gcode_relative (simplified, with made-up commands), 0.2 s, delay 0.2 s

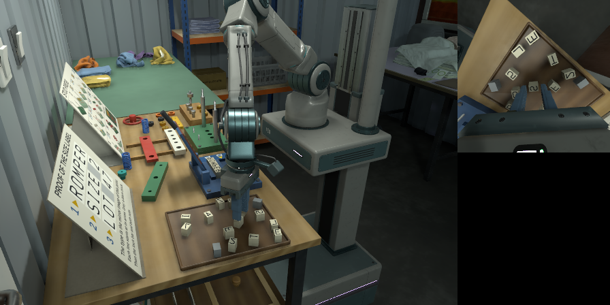R 471 346 52, 1 0 -100, 77 64 1, 29. Base. Camera 760 981 569, -34 -82 -46, -92 39 -1

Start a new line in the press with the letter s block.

G91 G1 X1.1 Y-0.3 Z-4.3
